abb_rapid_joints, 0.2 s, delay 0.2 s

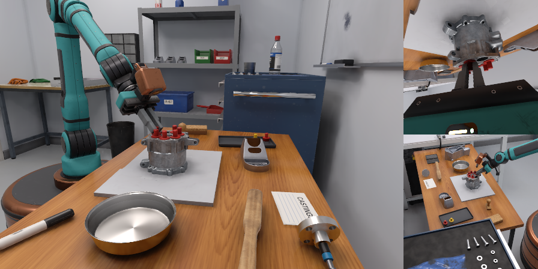R joints 39 -2 123 31 13 -36, 604 -412 122, 64 -38 -66, 51 86 0, 11. Camera 834 -1044 287, -15 95 -27, 99 16 1
MoveAbsJ [39.3,-2.2,123.3,31.1,12.6,-36.1], vmax, fine, tool0;
g_MoveTo 11.0;

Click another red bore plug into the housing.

MoveAbsJ [39.2,-2.0,123.0,28.1,13.4,-33.1], vmax, fine, tool0;
g_MoveTo 0.3;
